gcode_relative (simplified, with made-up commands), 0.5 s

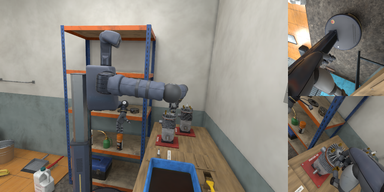R 540 -4 294, 0 0 -100, 3 100 0, 2, tips 18 34 106, 19 57 109, 6 45 63, -10 43 56, -22 42 50. L 199 149 119, 26 -88 -40, 57 -20 80, 96, tips 15 12 123, 21 -106 124, 4 -106 125, -13 -107 122, -28 -104 102. Base. Camera 116 -969 602, 20 96 -18, 98 -19 5

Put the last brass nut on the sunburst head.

T1 G91 G1 X33.6 Y51.2 Z-10.6 A-0.2 B-0.1 C1.8 S0.0
